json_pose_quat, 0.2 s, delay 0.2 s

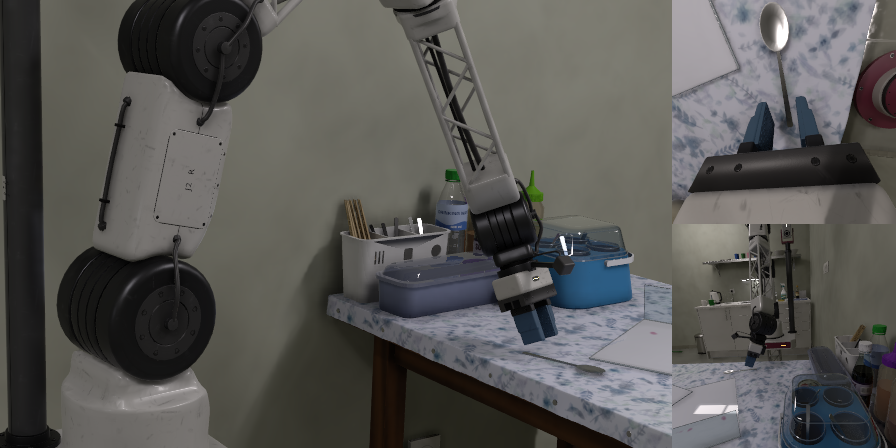R 734 -3 41, 12 -42 -90, -97 -23 -2, 30. Camera -557 -1260 558, 56 80 -19, 82 -57 4
{"arm": {"position": [0.734, -0.003, 0.041], "rotation": [0.130, 0.764, -0.606, 0.179], "gripper": 0.030}}

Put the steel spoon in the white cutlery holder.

{"arm": {"position": [0.734, -0.004, 0.018], "rotation": [0.140, 0.762, -0.607, 0.176]}}
